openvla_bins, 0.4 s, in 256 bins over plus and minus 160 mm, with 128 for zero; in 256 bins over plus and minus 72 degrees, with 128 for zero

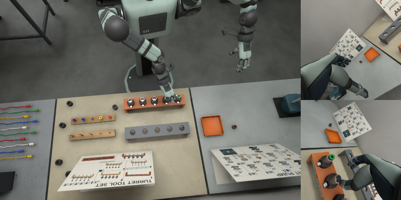R 104 -23 971, 2 36 93, 50 81 -32, 44, tips 12 11 104, 20 67 105, 5 68 105, -8 34 55. L 417 -188 844, 0 34 94, -23 -92 33, 81, tips 13 10 103, 18 -89 104, 3 -89 105, -11 -90 102. Base. Camera 1087, 0 -34 -94

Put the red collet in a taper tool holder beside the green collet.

42 148 126 129 131 139 138 128 128 128 128 128 128 128 128 128 128 128 128 127 128 128 128 128 128 255 128 128 128 128 128 128 128 128 128 128 128 128 128 128 128
